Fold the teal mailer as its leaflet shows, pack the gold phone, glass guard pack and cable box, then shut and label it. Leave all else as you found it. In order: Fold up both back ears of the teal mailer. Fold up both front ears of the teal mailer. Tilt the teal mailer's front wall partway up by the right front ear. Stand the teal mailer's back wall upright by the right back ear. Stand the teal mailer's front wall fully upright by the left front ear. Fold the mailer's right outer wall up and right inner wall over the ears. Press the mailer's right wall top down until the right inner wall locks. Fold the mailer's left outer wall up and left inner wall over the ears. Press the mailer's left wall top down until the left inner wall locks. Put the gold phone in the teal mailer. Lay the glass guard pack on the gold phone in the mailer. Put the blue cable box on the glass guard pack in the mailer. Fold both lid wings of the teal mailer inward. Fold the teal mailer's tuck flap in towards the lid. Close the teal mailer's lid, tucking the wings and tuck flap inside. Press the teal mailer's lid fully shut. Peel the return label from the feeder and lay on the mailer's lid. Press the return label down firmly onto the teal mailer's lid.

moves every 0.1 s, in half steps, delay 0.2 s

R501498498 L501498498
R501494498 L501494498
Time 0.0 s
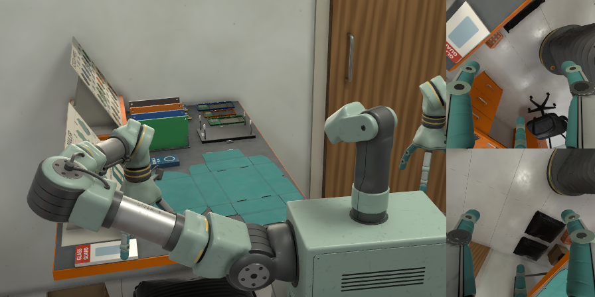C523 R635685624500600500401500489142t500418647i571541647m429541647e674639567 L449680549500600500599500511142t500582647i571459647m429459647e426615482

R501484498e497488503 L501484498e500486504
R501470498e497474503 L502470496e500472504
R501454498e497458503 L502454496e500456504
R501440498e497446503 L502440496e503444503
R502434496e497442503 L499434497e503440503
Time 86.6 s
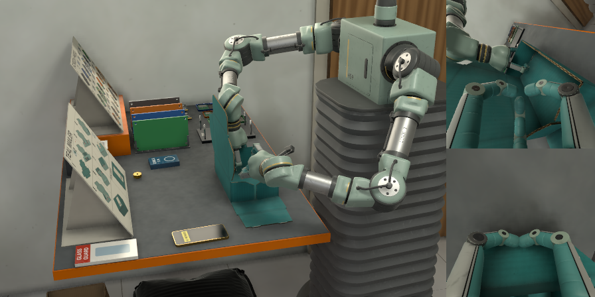C523 R504716711506599511595498468006t500491629i506501628m486510630e511631769 L520689669476534591582557501031t500524633i520489632m480488632e601681596

L537476633457542590500
L520492632455546596500t500500499
L509506627451552599500
L502516617452554597500
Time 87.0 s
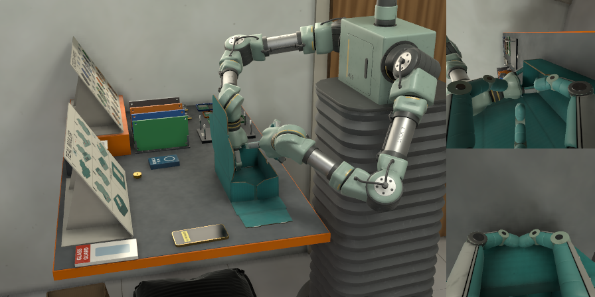C523 R504716711506599511595498468006t500491629i506501628m486510630e511631769 L527683686476541588552582476048t500533634i528484633m473484633e597682598

L499522609450558596500t500500499
L499526596452560592500
L499528585450564592500e413452542
L500530568452566588500e419444534
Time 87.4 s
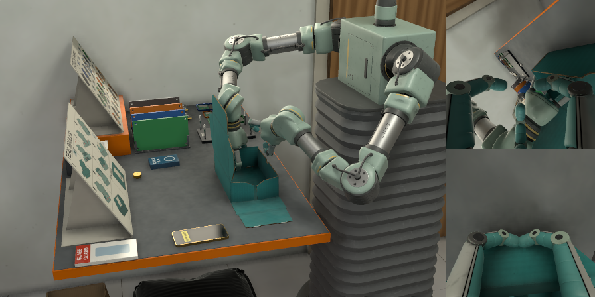C523 R504716711506599511595497468006t500491629i506501628m486510630e511631769 L528686708476553581485581443048t500532633i528484633m473484633e579678608

L501532551452564582500e429442525
L502534529465548559500
L503532512
L503526503
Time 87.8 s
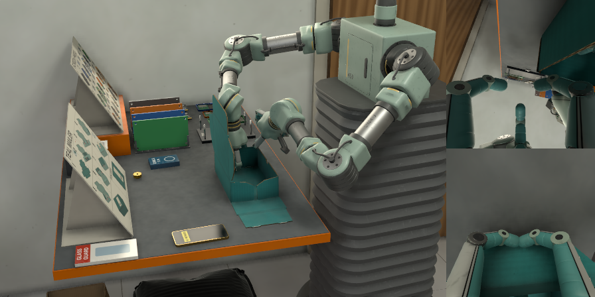C523 R504716711506599511595497468006t500491629i506501628m486510630e511631769 L528691719476562574431543442048t500532632i528484633m473484633e568670613

L500520500
R504518502 L503520499
L502528501
R504520502 L504534502t500502502
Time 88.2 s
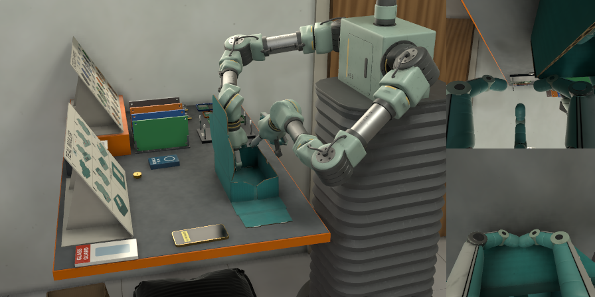C523 R504716711506599511595498468006t500491629i506501628m486510630e511631769 L528695720475564572423532445047t500531632i528484633m473484633e567670613

L504540502t500503503
Lt500505504
Lt500507505
Lt500509506
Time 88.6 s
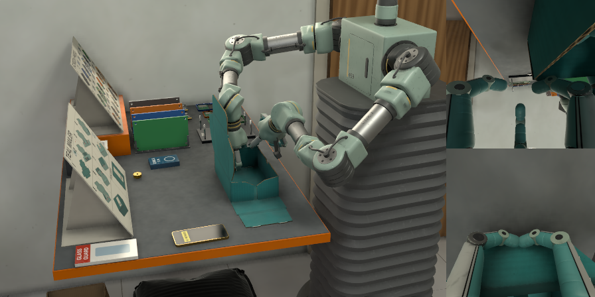C523 R504716711506599511595498468006t500491629i506501628m486510630e511632769 L527696720473564572422529444045t500527629i528484633m473484633e568670614

Lt500510507
L507532503t500511507
Lt500512507
Lt500512507
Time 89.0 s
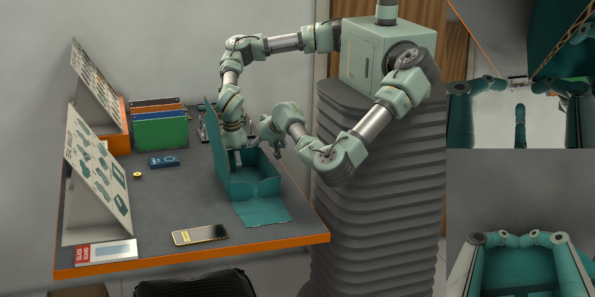C523 R504716711506599511595498468006t500491629i506501628m486510631e511632769 L527696720472564571422528444045t500527629i528484633m473484633e568671614

Lt500512507
hold
Lt500512506
hold
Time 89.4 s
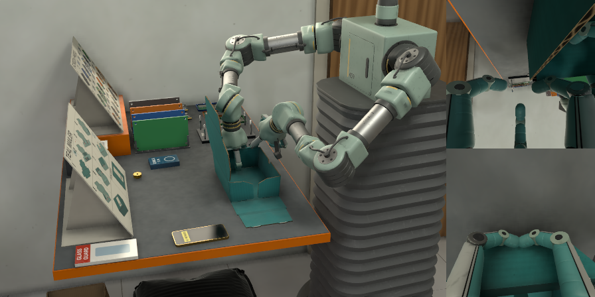C523 R504716711506599511595498468006t500491629i506501628m486510631e511632769 L527696720472564571422527444045t500528630i528484633m473484633e568671614

hold
hold
hold
Lt500512505
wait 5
R506512501501498498500 L503500503t500511505
R505508502499496497500 L500470496505496485500t500503505i496502500m504502500
L493454457496488474500t500499503m504503500e482452472
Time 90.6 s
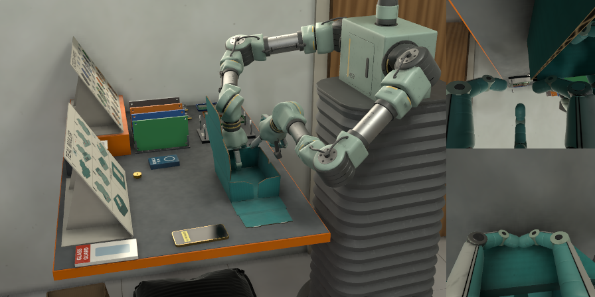C523 R504716711506599511595498468006t500491629i506501628m486510631e511632769 L527696720472564571422527444046t500529630i528484633m473484633e568671614

L485448412487480466500t500496500i496502500m504503500e482424448
R506508501 L482456374477476459500t500496499i496502500m504503500e487406431
L481468358473474457500t500494499i496502500m504502500e496406430
Rm525484477 L479472352471472458500t500494498i493504497m507504497
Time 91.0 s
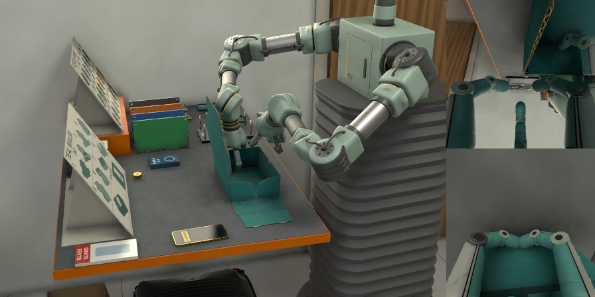C523 R504716711507599509595496470005t500492629i506501628m486510631e511632770 L525691712476571566430535437040t500529633i524486633m477487633e565665610

L475472351468470459500t500497500i498501500m502501500
L475474351466468463500t500496498i493504496m507504496
L476478358465468465500t500490495i486508491m514508491
L484486399476476476500t500499500i498501500m501500500
